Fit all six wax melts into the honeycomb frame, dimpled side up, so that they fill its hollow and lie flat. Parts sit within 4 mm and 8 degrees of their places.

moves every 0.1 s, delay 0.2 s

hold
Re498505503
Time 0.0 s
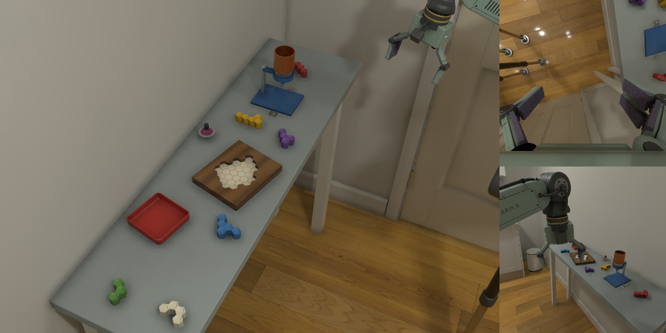C546 R602721551483599499426488566120e690698525

Re496512506
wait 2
Re500503501
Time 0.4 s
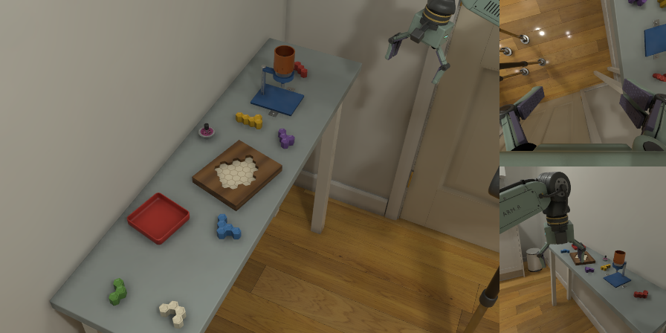C546 R602721551483599499426488566120e690700526

hold
hold
hold
B503500500
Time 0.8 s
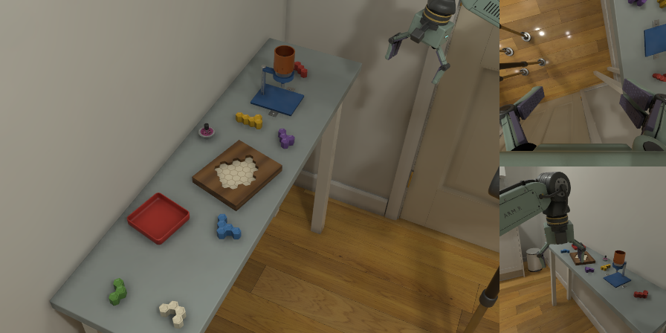C546 R602721551483599499426488566120e689702527

B512500500
B526500500
B540500501
B551500501
B559500501
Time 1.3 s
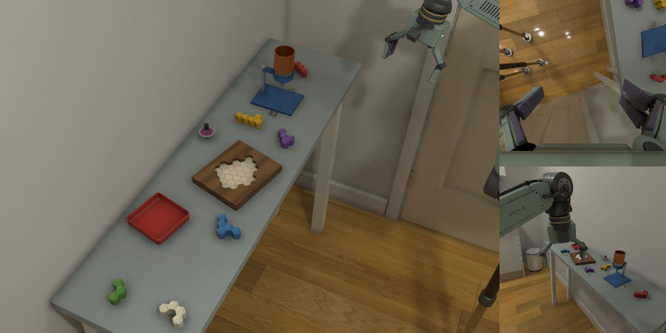C546 R598721552483598499426488566120e684702528

B563500501
B564500501
B560500501
B553500500
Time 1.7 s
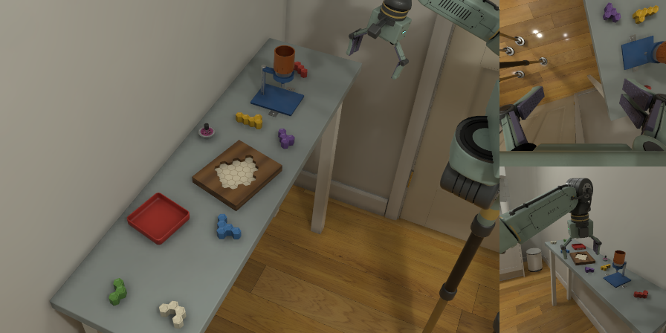C546 R574721556483599499426488566120e661702532

B542500500
B528500500
B513500501
hold
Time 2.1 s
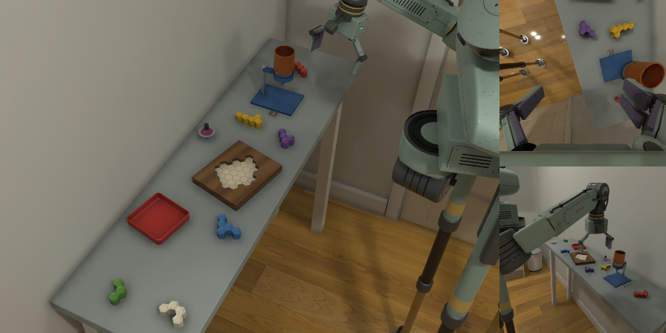C546 R553722560483599499426488566120e639702536

hold
hold
hold
hold
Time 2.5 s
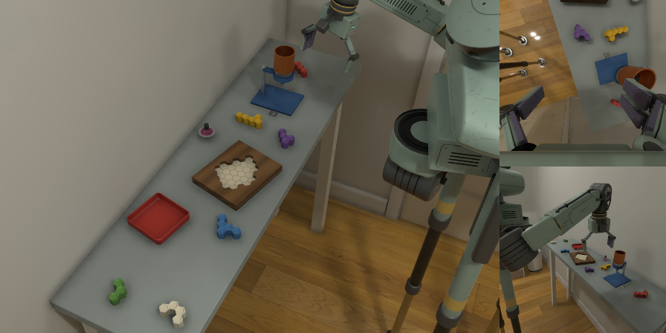C546 R548721560483599499426488566120e636702537

hold
R498502497500498500460e501498499
R494506494501495500460e500493498
R488511488502490499460e501487496
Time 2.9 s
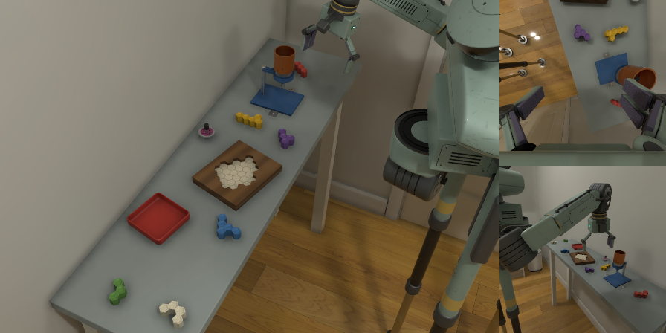C546 R548721560483599499426488566120e636702537

R483516483503486499460e499481495
R478522477503481498460e492489502
R474527472503477497460e483501511
R470531469503474496461e475508517
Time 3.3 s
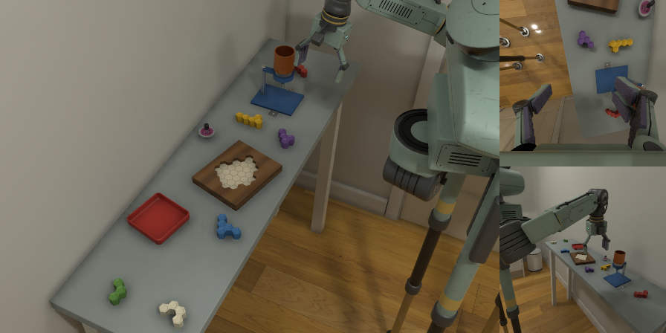C546 R543727555485599499416488553096e635697535

R470533469503473495500
R474535472503474495500
R478538477502475495500
R485536485501479495500
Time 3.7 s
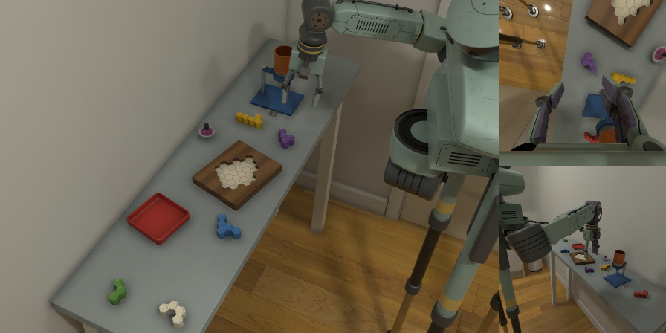C546 R531740542492600499402492517060e626698541

R492531491501483496500e485509507
R497521496500488498500e493505503
R500513499500493499500e497506502
R500506500
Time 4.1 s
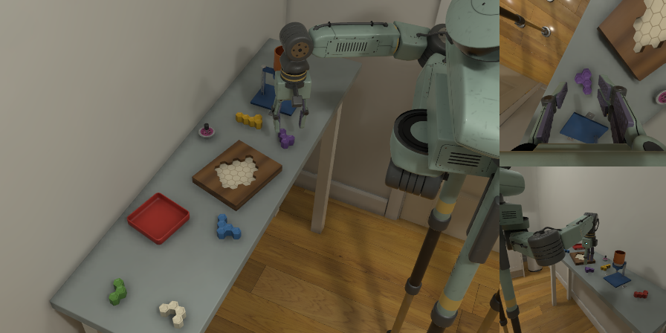C546 R525754536499600500401499488053e615703547

hold
hold
hold
hold
R500505501
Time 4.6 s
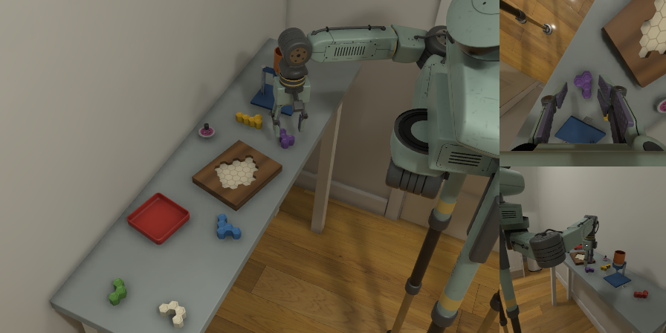C546 R525757536500600500401499484053e615705547

R499510501500499499500
R499515500
R499516500
R500515500
R500511500500500501478
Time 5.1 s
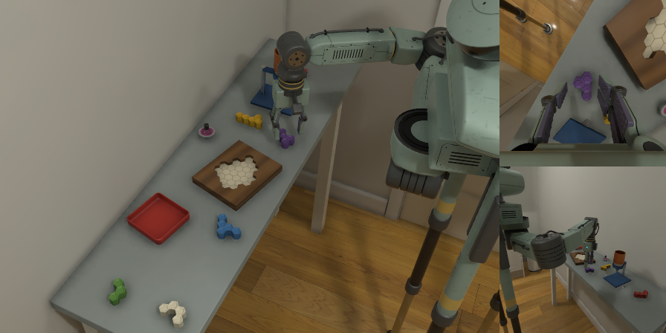C546 R525760536500600500401500483053e614707548

R500507500
hold
R500501500
hold
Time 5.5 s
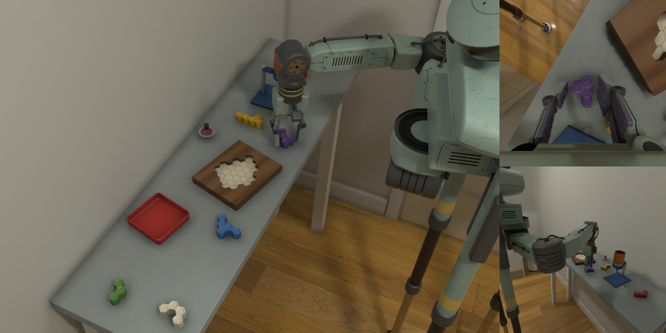C546 R525765536500600500401500483048e615710548

hold
hold
hold
R500495500
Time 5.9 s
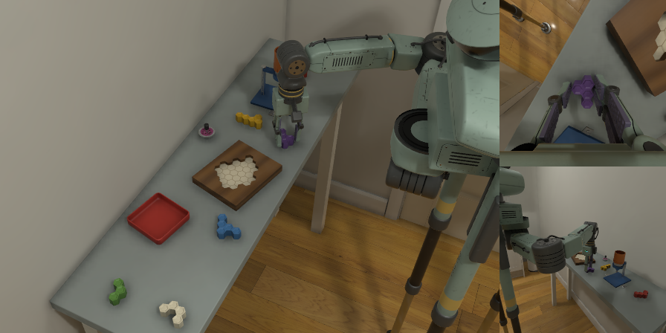C546 R525765536500600500401500483038e615710548

R500489500
R498479498e497487499
R494472494e491483500
R481474481500497500500e476481503
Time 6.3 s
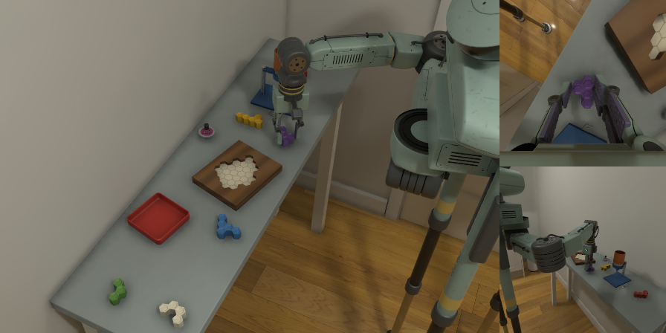C546 R525762536500600500401500483038e615709548

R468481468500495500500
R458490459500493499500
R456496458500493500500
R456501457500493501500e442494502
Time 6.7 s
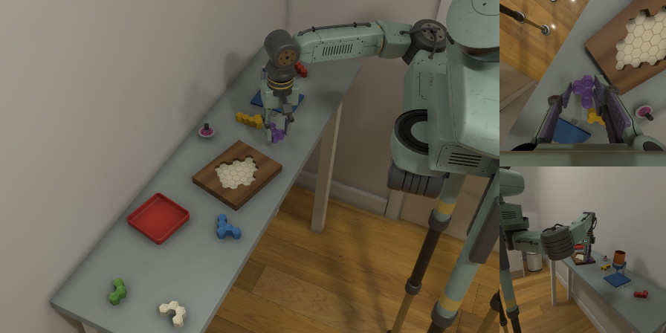C546 R518753529500600500402500480038e605702549

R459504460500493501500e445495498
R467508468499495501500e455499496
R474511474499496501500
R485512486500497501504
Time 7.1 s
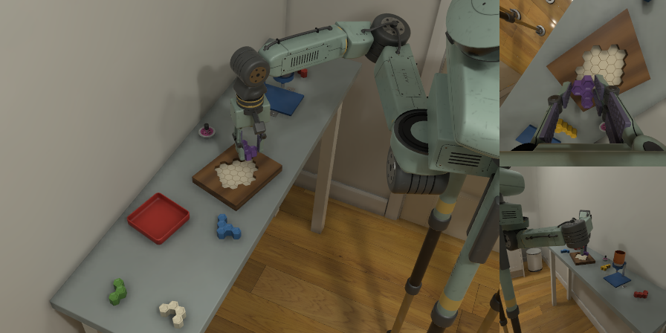C546 R498753510500600500405501469038e581699550

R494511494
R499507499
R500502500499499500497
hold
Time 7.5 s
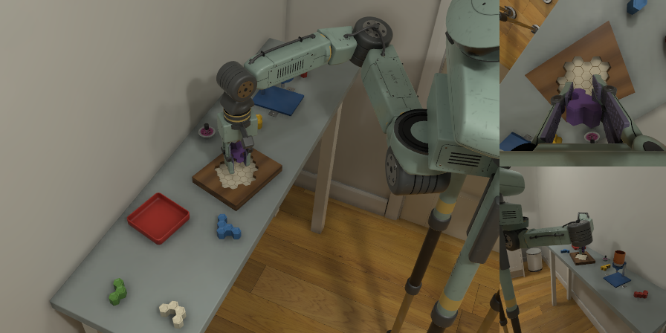C546 R493758504500600500406500466032e571700549

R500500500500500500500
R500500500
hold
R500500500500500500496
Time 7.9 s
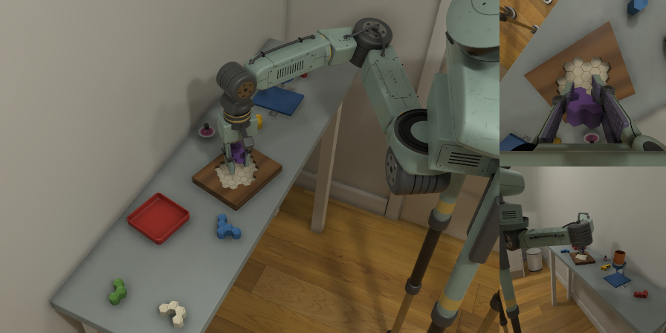C546 R492758504500600500406500465029e571701549

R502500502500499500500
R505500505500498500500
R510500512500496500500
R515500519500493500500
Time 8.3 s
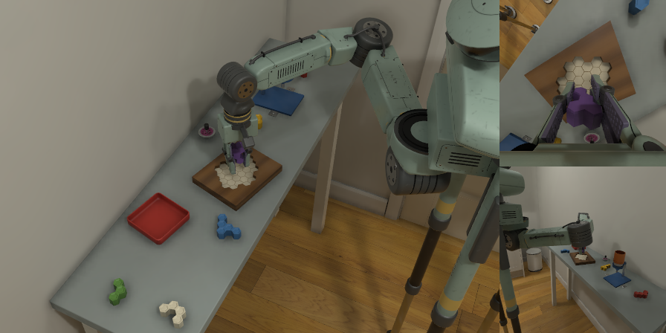C546 R493758505500600500407500464027e571701549

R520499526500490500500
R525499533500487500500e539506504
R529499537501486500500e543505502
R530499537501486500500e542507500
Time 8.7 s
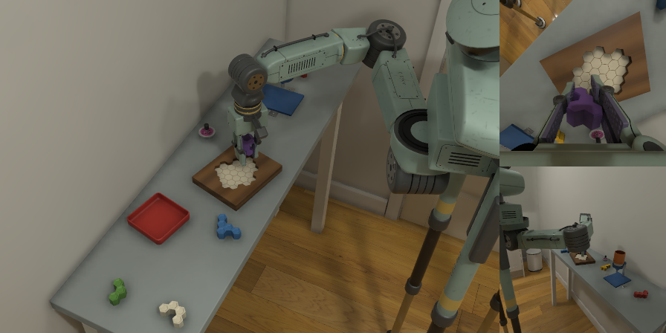C546 R500758514500600500411500454027e580703551

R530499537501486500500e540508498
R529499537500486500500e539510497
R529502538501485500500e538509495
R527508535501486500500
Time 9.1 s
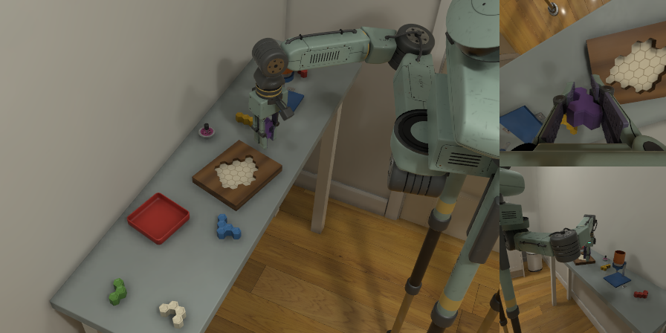C546 R512758529499600500422500437027e598706551

R521516527501487500500
R513522516501489500500
R505522506501492500500
R501515501501495500500
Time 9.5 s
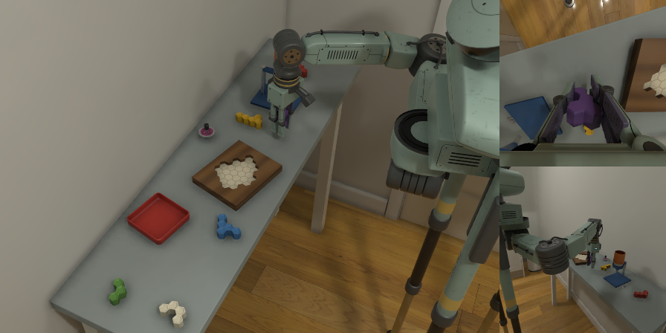C546 R522762542498600501436499423027e612712549

R500509500
R500505500
R500503500
hold
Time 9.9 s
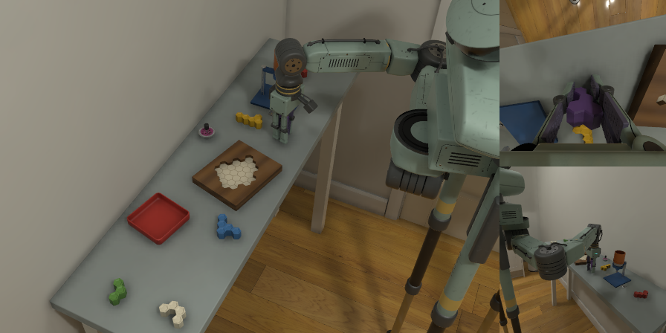C546 R523768543498600502441500419027e614716549

hold
R500500500500500500525
hold
hold
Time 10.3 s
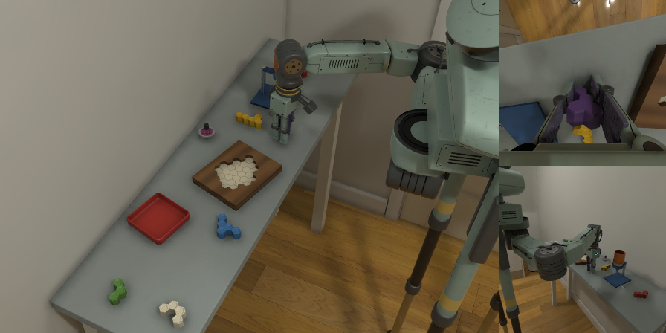C546 R523768543498600502441500419027e614717549

hold
hold
hold
hold
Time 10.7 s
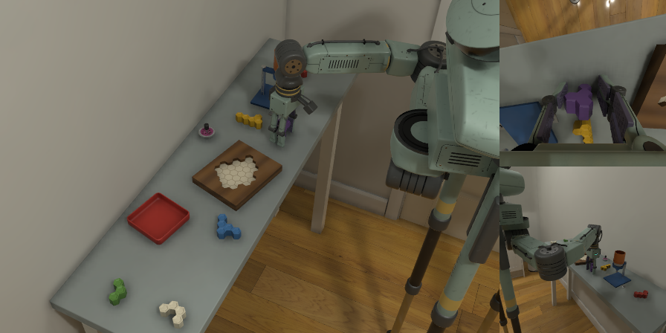C546 R523768543498600502441500419052e614717549

hold
hold
hold
hold
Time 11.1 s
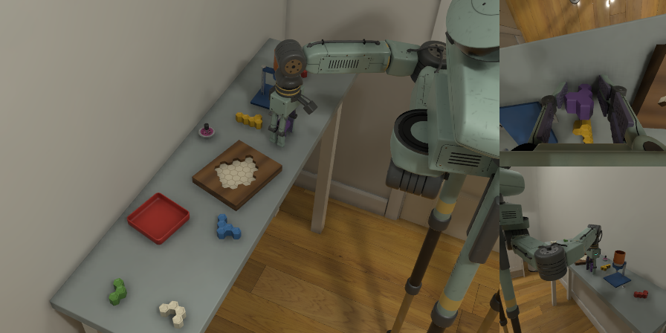C546 R523768543498600502441500419052e614717549

R500497502
R500494503
R499490503499501499500
R497488503e495490501
R497489503499501499500
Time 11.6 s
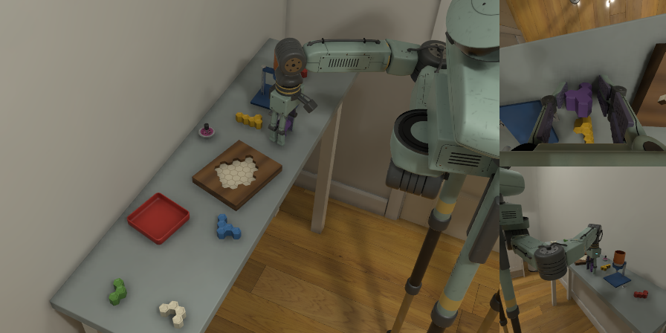C546 R523767544498600502441500419052e614716549

R498491504499501499485
R499494503
hold
hold
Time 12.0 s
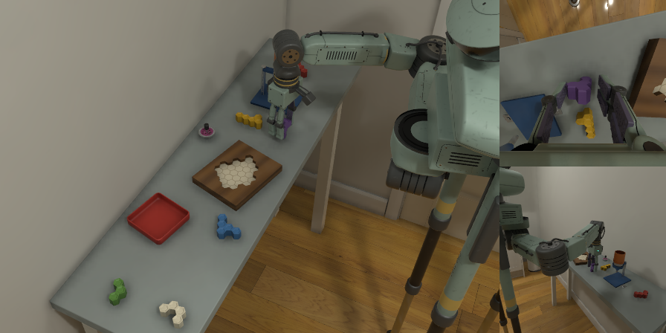C546 R522763545500600500440500420052e612713549

hold
R500499501503500503500
R501499501505500506500
R501498500508500511500
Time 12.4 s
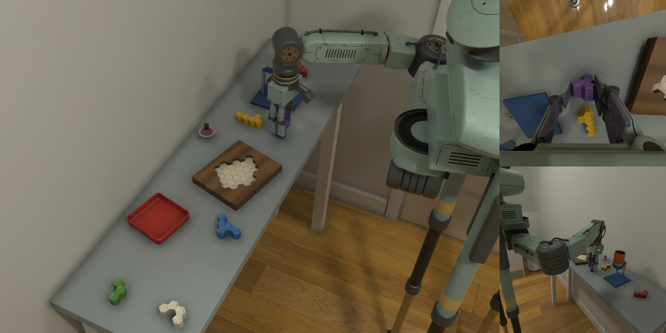C546 R522762545500600500440500420039e611712549

R501498499511500514500
R500498499512500515500
R500499499512500516500e531514487
R501501499512500516500
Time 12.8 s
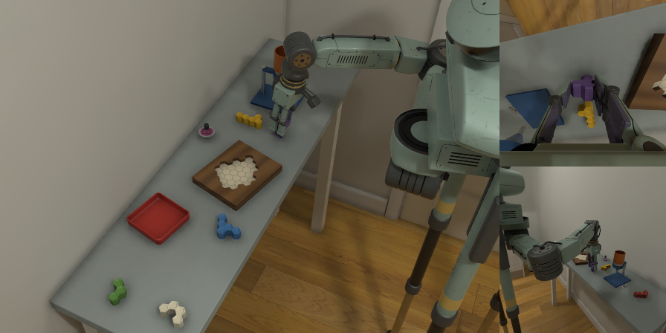C546 R522761546486598511440500420039e620715547

R503502499511500515500
R504503497509500513500
R505503496506500508500
R506503495501500502500e511502493
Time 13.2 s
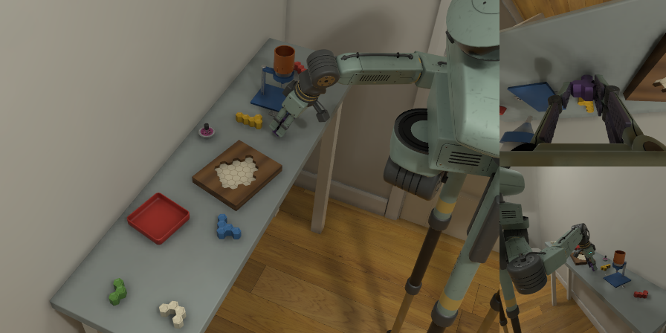C546 R523762545465590527439500420039e632722541

R507503495497500496500
R507505495493500491500
R506506495490500487500
R505507496488500485500
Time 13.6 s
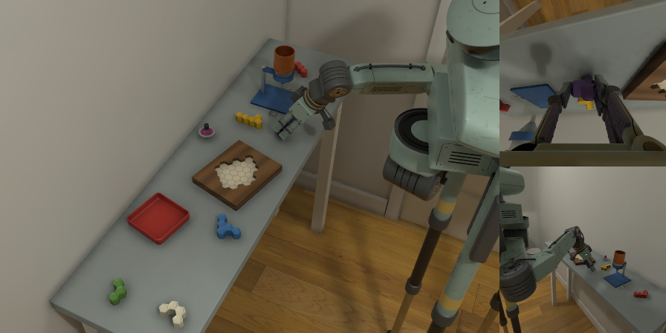C546 R525763543460587530439500420039e638724537

R505506496488500484500
R504506497489500485500
R504506497489500485500
R503507497491500488500
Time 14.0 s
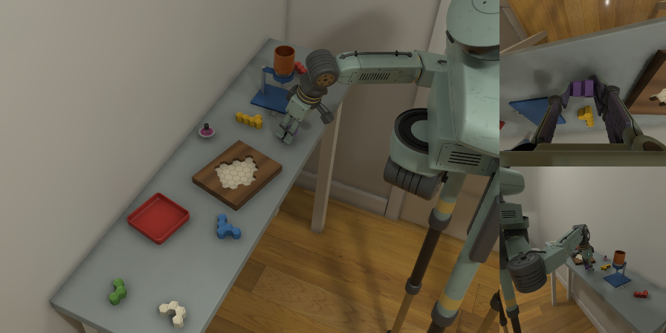C546 R527765541479596516439500420039e629719542

R502506498493500490500e482493507
R502504499495500493500e490493504
R501502500497500496500e493496503
hold
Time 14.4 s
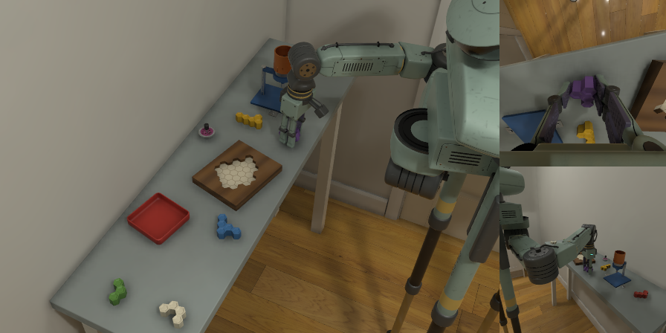C546 R529767540494600504439500420039e621716546

hold
hold
hold
R500500499500500500515
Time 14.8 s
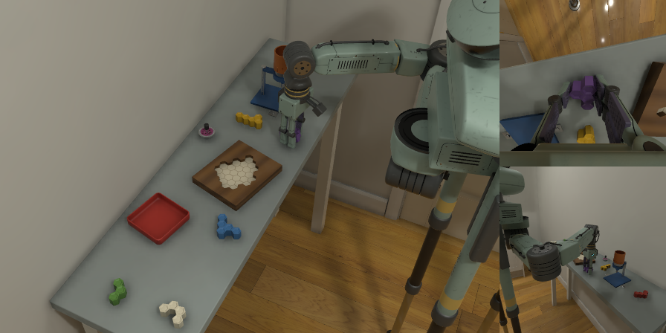C546 R529768540500600500439500420039e619715547

hold
R500500500
hold
hold
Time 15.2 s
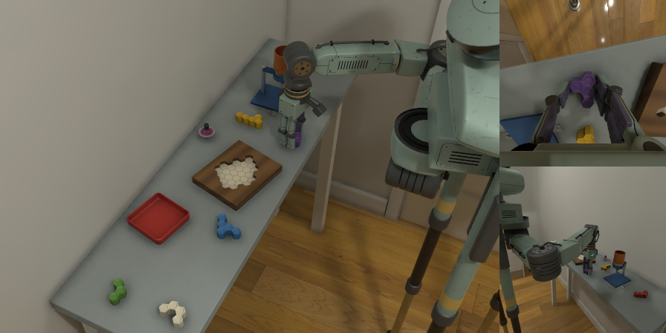C546 R529768540500600500439500420048e619715547

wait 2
R502498499
R504495497
R505493497500501500500
R504493497
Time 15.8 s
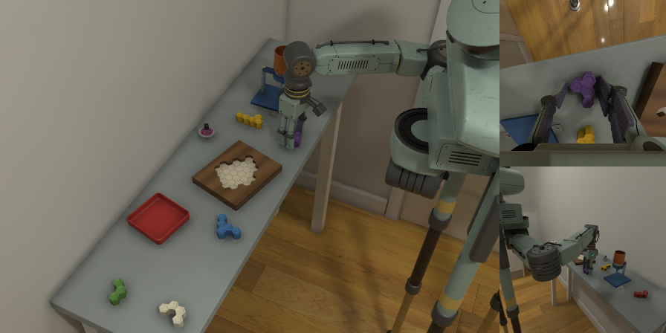C546 R529768540500600500439500420054e619715547

R503495498
hold
R500500500
hold
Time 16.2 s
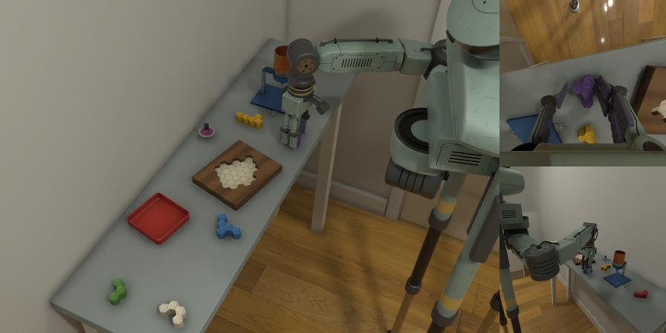C546 R531765539500600500439500421054e621714546

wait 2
R499501500500501500500
R498501501500502500477
hold
R499500500
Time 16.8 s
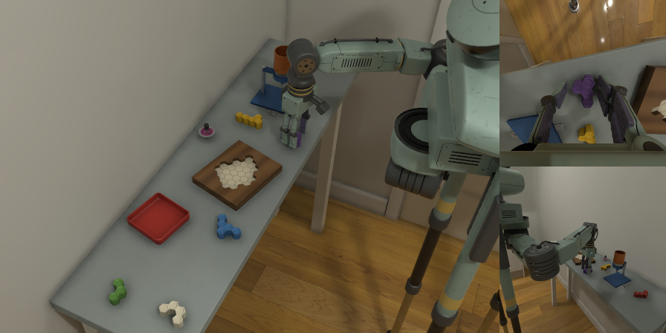C546 R531766539500600500438500422054e621714546

hold
hold
hold
hold
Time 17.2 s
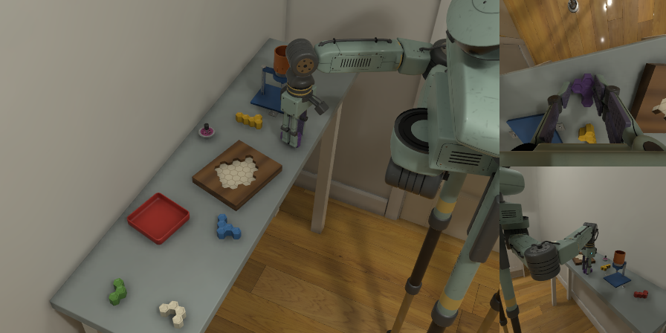C546 R530766539500600500437500422039e620714546

hold
R500495500
R499487499
R496476497500502500500
R490470492500504500500e488480502
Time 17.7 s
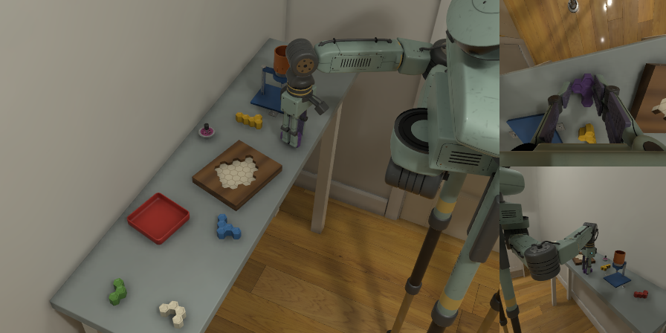C546 R530765539500600500437500422038e620713546

R476474479500509499500e471478507
R462484467500515500500e454478509
R452492459500519500500e443479509
R450498456499520500500e439482506
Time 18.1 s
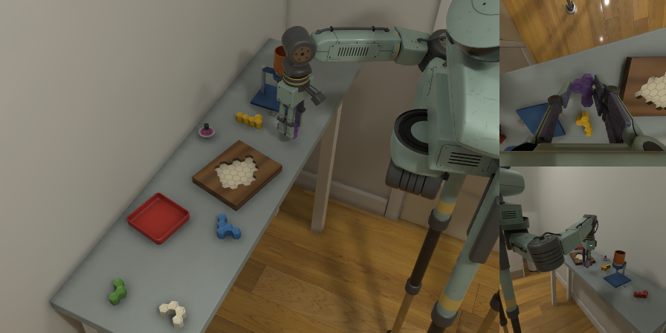C546 R526755535500600500433500426038e614707548

R450501456499520501500e438485502
R453503459500519501500
R460507465500516501500
R470511473500513501500
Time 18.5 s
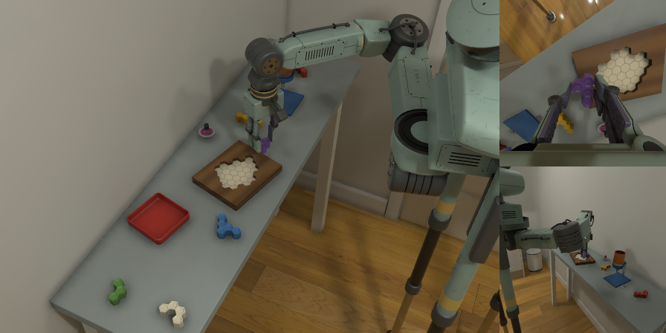C546 R506753517501600500415501447038e589698550

R482513485500509501500
R492512494500505501500
R498507499500503501500
R500503500
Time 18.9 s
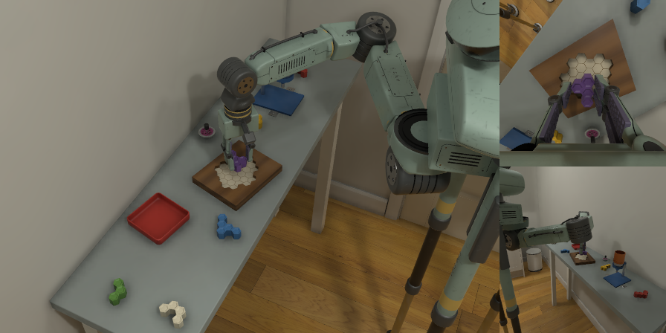C546 R493756506501600501406501465038e572697548

R501500500500500500500
hold
R500500500
R500502500500499500500
R501503500
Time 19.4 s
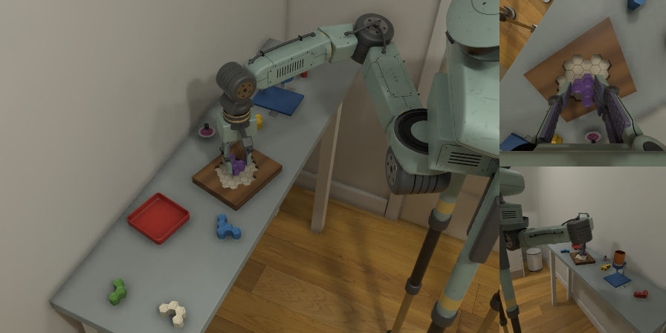C546 R492758505500600501406500467038e571698548

R501506500
R500509500e500501500
R500509500
R500508500
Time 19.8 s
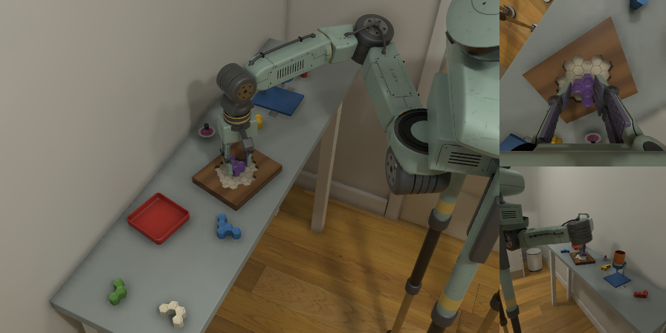C546 R492760505500600501406500466038e572699549

hold
hold
hold
R500501500500500500510
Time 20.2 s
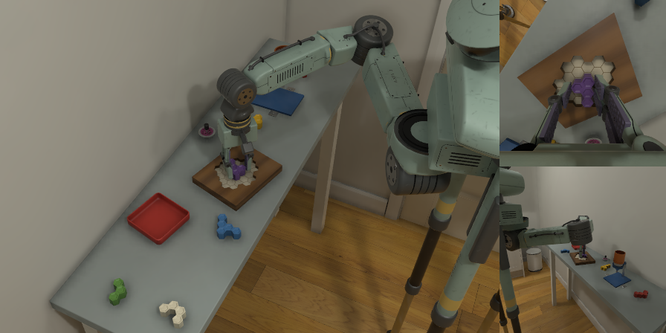C546 R492763505500600501406500466038e571699549

R500501500500500500506
hold
hold
hold
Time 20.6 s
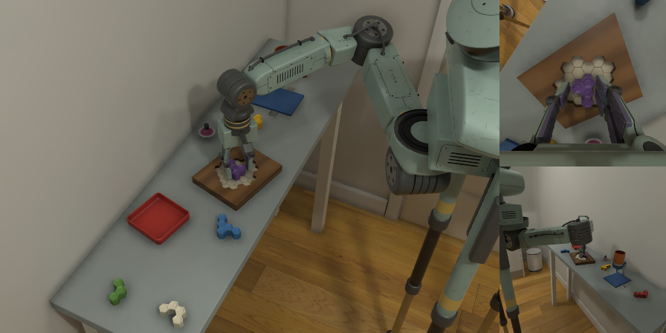C546 R492763505500600501406500466044e571699549

hold
R500496500
R500492500
R500489500
R500487502500500500540
R501482512500504500540
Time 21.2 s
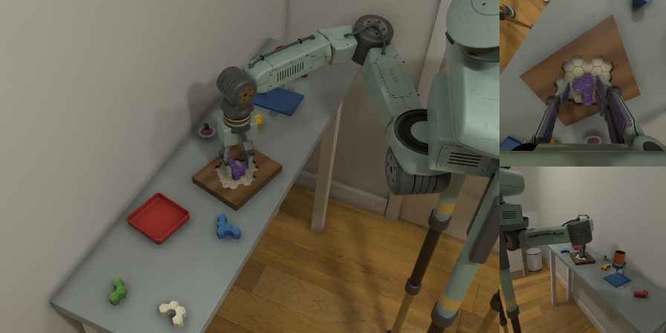C546 R492761505500600501406500466045e572699549

R503480525500510500540
R506485542500518500540e523492501
R507493554500523500538e527493501
R508497562500527500500e526497501
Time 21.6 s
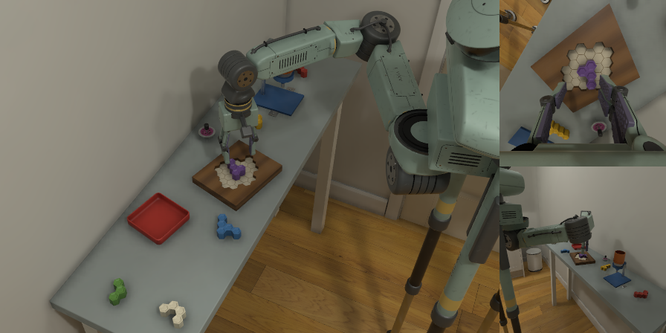C546 R493753512500600501403500475060e575696549

R508499564500528500500e522500501
R508502563500528500500e518502501
R508505559500526500500e513503501
R507511550500523500500
